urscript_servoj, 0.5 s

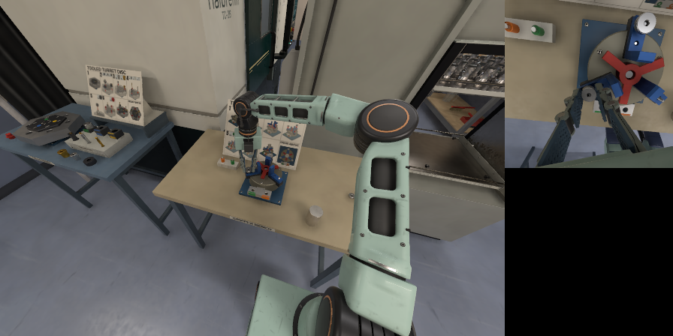R joints 7 61 77 88 120 -79 54, 469 323 135, 0 0 -100, 37 -93 0, 26. Torso joints 373. Base. Head 17 47. Camera -3 159 660, 66 20 -73, 30 -95 0
servoj([0.1179, 1.0707, 1.3363, 1.5384, 2.0902, -1.3802, 0.9349])
rq_move(208)
set_torso([0.373])
set_base([0.000, 0.000, 0.0000])
set_head([0.3021, 0.8144])

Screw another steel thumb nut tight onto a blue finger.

servoj([0.0619, 0.9344, 1.1533, 1.5440, 2.2562, -1.2557, 2.0395])
rq_move(255)
set_base([0.000, 0.000, 0.0002])
